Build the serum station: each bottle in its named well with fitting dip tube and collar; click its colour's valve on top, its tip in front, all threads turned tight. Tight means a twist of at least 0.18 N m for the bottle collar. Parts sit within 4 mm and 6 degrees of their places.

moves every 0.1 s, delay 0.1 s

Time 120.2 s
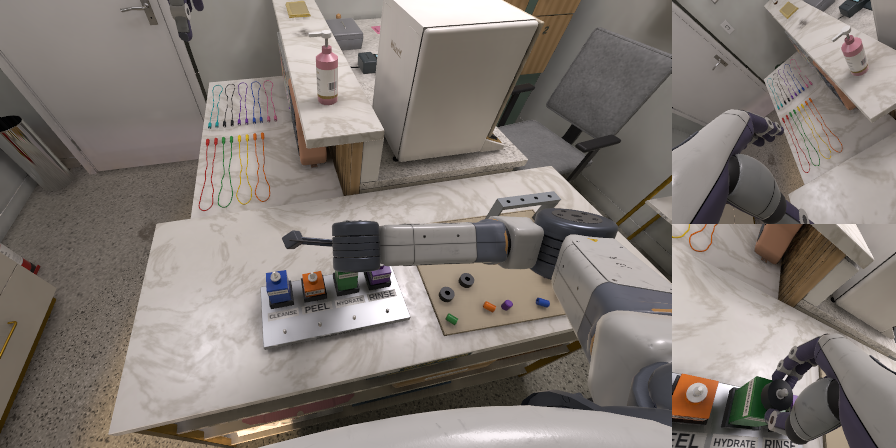C550 R509635339500600500510500600029t514523624i525567626m506566625r490542556l478542551e590589314 L454530367500600500519500402096t515512623i521394624m504394625r487393622l472396602e406525296

R501501500500445500500t500496500i500507500m500507500r500498503l500499501
R500500500499442500500t501498500i499505500r500498506l501498505e540466489
R499499499499445500500t501500500i499502500l500498504
R499499500500451501500l501498504e517465500
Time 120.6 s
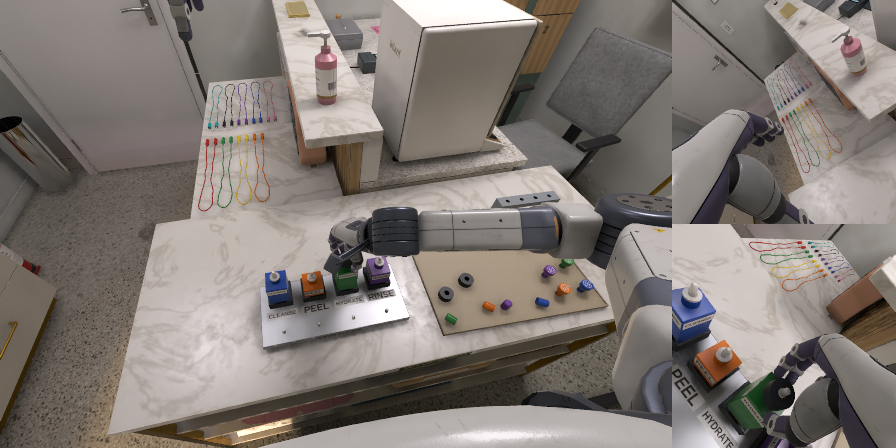C550 R508635338501600500439501579039t515519624i524574626m506573625r490540560l479540554e604578311 L454529367500600500519500402096t515512623i521394624m504394625r487393622l472396602e405525296

R500499500500455501500r500500502l501498503
R500499501500459501500r500500502
R500499501499462501500r500500502l500500502
R499499501499463501500r500500502
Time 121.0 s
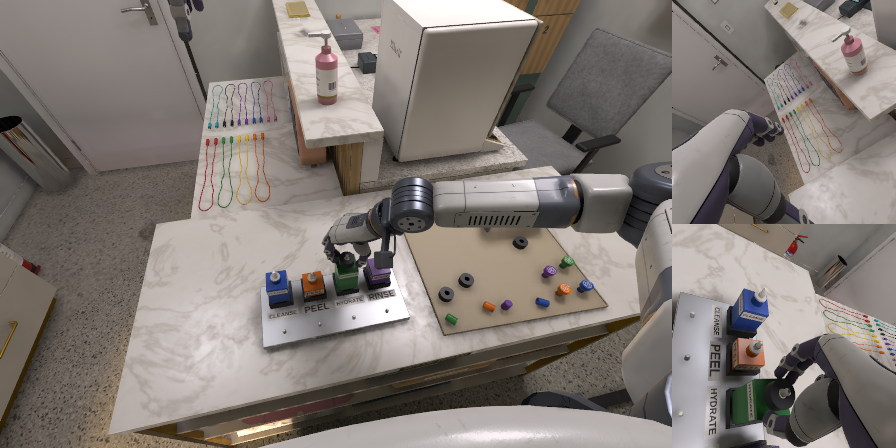C550 R508635338501600500404501529038t515520624i524573626m506574625r490540563l479538558e608566312 L454530367500600500519500402096t515512623i521394624m504394625r487393622l472396602e405525296

R499499501500462501500r500500502
R499500500500460501500r500500502l500501501e485512508
R499500499499458501500
R500500499499451500500
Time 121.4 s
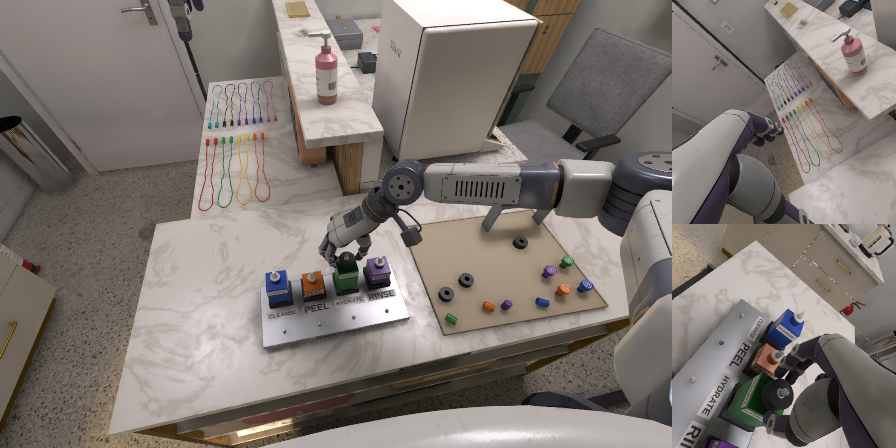C550 R508635338500600500405500468038t515520624i524573626m506574625r490540566l479539559e602567317 L454529367500600500519500402096t515512623i521394624m504394625r487393622l472396602e405525296

R500500499500445500500
R499500499500442500500
R499500500500442500500
R500500500500441500500e450496518
